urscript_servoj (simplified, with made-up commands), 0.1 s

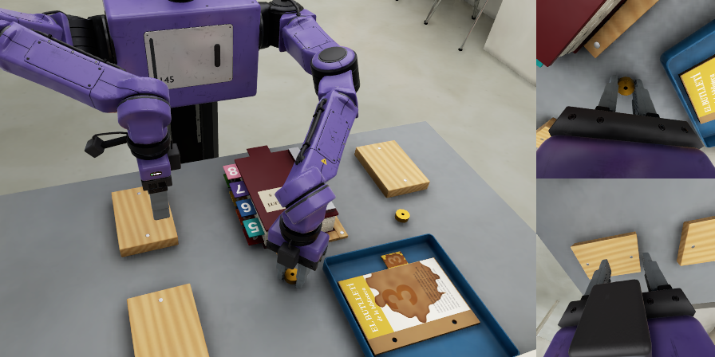R joints 133 36 54 107 -33 -89 -8, 470 -142 106, 0 0 -100, 100 0 0, 58. L joints 96 6 74 46 -44 -101 21, 641 67 15, 0 0 -100, 75 67 0, 28. Torso joints 616. Base. Camera 1090 -183 726, -68 28 -68, 33 94 6
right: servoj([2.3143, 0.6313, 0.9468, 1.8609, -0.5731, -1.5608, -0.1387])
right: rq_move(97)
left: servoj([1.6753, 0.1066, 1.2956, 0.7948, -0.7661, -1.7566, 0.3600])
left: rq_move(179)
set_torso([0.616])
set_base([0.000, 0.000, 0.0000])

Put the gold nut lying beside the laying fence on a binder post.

left: servoj([1.6958, 0.1159, 1.2949, 0.8130, -0.7489, -1.7719, 0.3912])
left: rq_move(255)
set_base([0.000, 0.000, -0.0001])
